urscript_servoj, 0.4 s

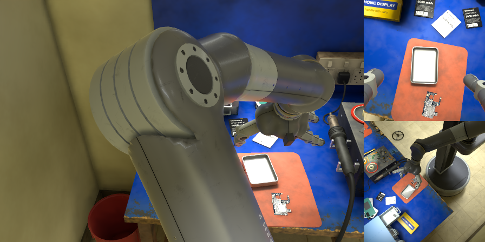R joints 38 38 -71 114 59 53 5, 57 -599 174, 10 -46 -88, -98 -22 0, 120, tips 0 -73 176, 30 124 157, 0 70 178, -30 122 159. Torso joints 671. Camera 168 93 793, 11 -76 -64, -99 -11 -5
servoj([0.6685, 0.6581, -1.2327, 1.9958, 1.0316, 0.9275, 0.0802])
rq_move(54)
set_thumb([0.000, -0.073, 0.176])
set_index([0.030, 0.124, 0.157])
set_middle([0.000, 0.070, 0.178])
set_ring([-0.030, 0.122, 0.159])
set_torso([0.671])

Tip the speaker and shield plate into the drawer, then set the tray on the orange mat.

halt
